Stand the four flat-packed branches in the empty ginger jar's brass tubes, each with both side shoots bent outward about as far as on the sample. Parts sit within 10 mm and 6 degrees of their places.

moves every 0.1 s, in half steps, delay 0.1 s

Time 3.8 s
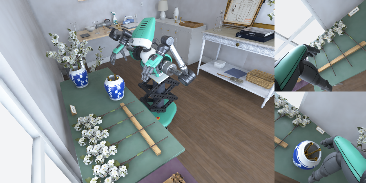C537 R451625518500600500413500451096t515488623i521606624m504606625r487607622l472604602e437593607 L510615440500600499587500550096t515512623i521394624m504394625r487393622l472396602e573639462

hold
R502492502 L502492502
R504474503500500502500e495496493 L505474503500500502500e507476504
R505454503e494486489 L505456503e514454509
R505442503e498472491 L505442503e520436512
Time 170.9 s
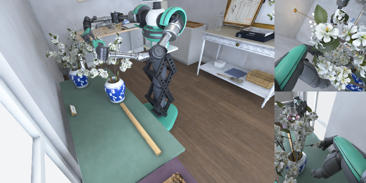C537 R398592549540586470472481406068t515505624i523588626m506588626r490540566l479539559e439563649 L424586484446561559495567426078t515500624i524407625m506406625r490459565l478460559e519592466

L528468471r500501501l501501501
L526468471
L524470472
L524472474
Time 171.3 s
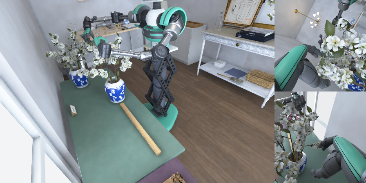C537 R398592549540586470472481406068t515505624i523588626m506588626r490540566l479539559e439563649 L429580478446561558495567426078t515500624i524407625m506406625r490460566l479461560e522590463

L521476478
L513484484
hold
hold
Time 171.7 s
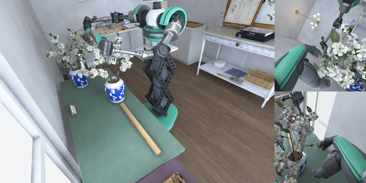C537 R398592549540586470472481406068t515505624i523588626m506588626r490540566l479539559e439563649 L433576474446561559495567426078t515500624i524407625m506406625r490460566l479461560e524589461

hold
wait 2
R504472501507506504500 L488474500503492495500t500495500i500505500m500505500
R506444499515512507500 L474446497506482489500e495476493
R507428497518518510500 L460422496510474484500t500498500i499500500m500501500e489462492
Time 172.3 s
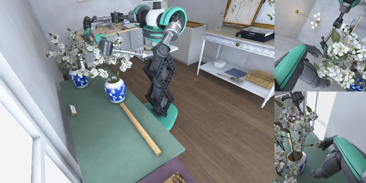C537 R399591549539587471471482406068t515505624i523588626m506588626r490540566l479539559e439563649 L432575474446561558497568426077t515499624i524408625m506407625r490460566l479461560e524588461

R505436495520522514500 L452414494512468480500t500493500i500502500m500502499r500500499l500500499
R500452488514526519500 L442410494515462477500t500499500i500501500m500501500r500499500
R494470478509530524500 L436410493516458473500m500502500r500499500
R492500470501532527500 L434416493516454471500r500500501
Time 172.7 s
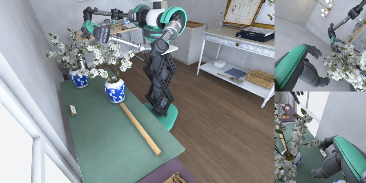C537 R399578548526594477458490410068t515505624i523588626m506588626r490540566l479539559e440556649 L422558472443564551522572434067t515493624i524411625m506411625r490460566l479461559e520580459

R491526463492530529500 L437424491516454473500l500500501
R492558458484528527500 L441434490518454473500
R495578456478526528500 L445442489518454473500
R498590459474522525500 L449454488516454473500
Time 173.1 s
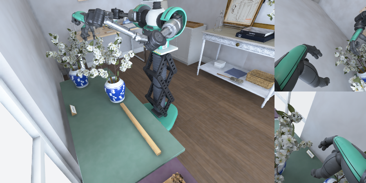C537 R396583541502596471443477421068t515505624i523588626m506588626r490540566l479539559e441557651 L410543470442570542554571455068t515494624i524412625m506411625r490460567l479461560e516568460

R501592464475516521500 L453464488516454473500
R504586470480510516500 L462474488516454473500e498446502
R504572478485508511500 L468482487516454473500e499450504
R502542488491504506500e499522496 L478490487516454473500
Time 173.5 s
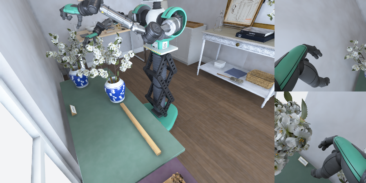C537 R395600533484589457439457434068t515505624i523588626m506588626r490540566l479539559e441564652 L400535467445577533577562484068t515494624i524412625m506412625r490460567l479461560e514557461

R501516496 L486500491516454471500
L493506494516454471500
L498514498516454473500
L506522501516454473500
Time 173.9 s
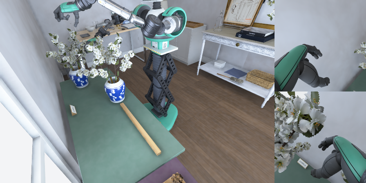C537 R396606531481586453439452437068t515505624i523588626m506588626r490540566l479539559e441567651 L397535465452584526588545517068t515494624i524412625m506412625r490460567l479461560e513549463

L514530503516456471500
L521536508518456471500
L528540514518456471500
L535546517516456473500
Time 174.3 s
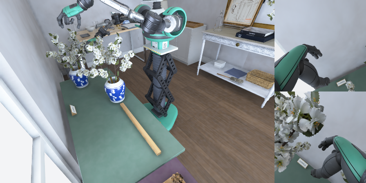C537 R396606531481586453439452437068t515505624i523588626m506588626r490540566l479539559e441567651 L400541465461589523584524548068t515494624i524412625m506412625r490460567l479461560e514546463

L540550523516456471500
L545556530516456471500
L548560536518456471500e500496502
L553568541518456471500
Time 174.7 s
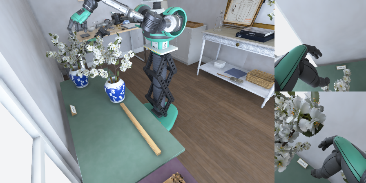C537 R396606531481586453439452437068t515505624i523588626m506588626r490540566l479539559e441567651 L408551470471593523567502574068t515494624i524412625m506412625r490460567l479461560e514545463

L554574546518458471500
L549576549515464475500
L539574547513470478500
L523570537507482485500
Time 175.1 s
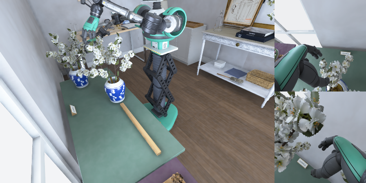C537 R396606531481586453439452437068t515505624i523588626m506588626r490540566l479539559e441567651 L419565479480594527541483589068t515494624i524412625m506412625r490460567l479461560e514547463

L507564528504492491500
L496560522503500496500
L490552516504504499500e500520498
L493534505508514502500
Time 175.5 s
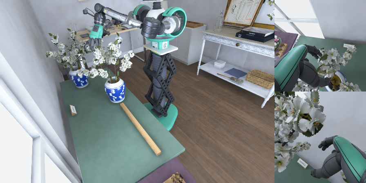C537 R395606531481586453439452437068t515505624i523588626m506588626r490540566l479539559e441567651 L421579485484594529532477592068t515494624i524412625m506412625r490460567l479461560e512553463

L496514491512526502500
L497502483518538504500
L494502480520542502500
L490502480520542502500
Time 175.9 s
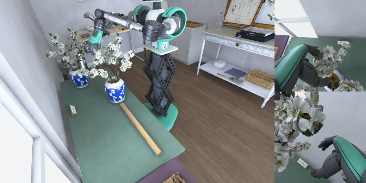C537 R395606531481586453439452437068t515505624i523588626m506588626r490540566l479539559e441567651 L420584485489592538547471583068t515494624i524412625m506412625r490460567l479461560e515556461

L486506481516540499500
L485504483514534501500
L486504487510528500500
L490502490506516499500t501496501
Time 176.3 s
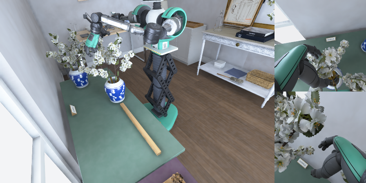C537 R396606531481586453439452437068t515505624i523588626m506588626r490540566l479539559e441567651 L418584482502586551567461563071t514498624i524412625m506412625r490460567l479461560e515560461

Lt501495501
L498500500500500500500t502494501
Lt502493501
Lt502492501
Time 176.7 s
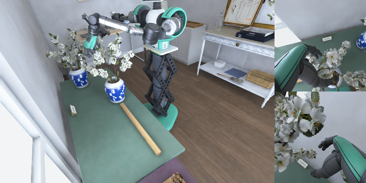C537 R396606531481586453439452437068t515505624i523588626m506588626r490540566l479539559e441567651 L417584481506585553572460556072t514498624i524412625m506412625r490460567l479461560e513560462

hold
R498500502 Lt503492500
R496500501 Lt503492500
Lt503492500
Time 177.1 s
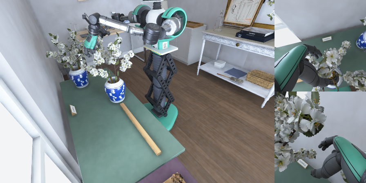C537 R396606531481586453439452437068t515505624i523588626m506588626r490540566l479539559e441567651 L417584481506585553572460556070t514496624i524412625m506412625r490460567l479461560e513560462

hold
hold
hold
hold
L504496503
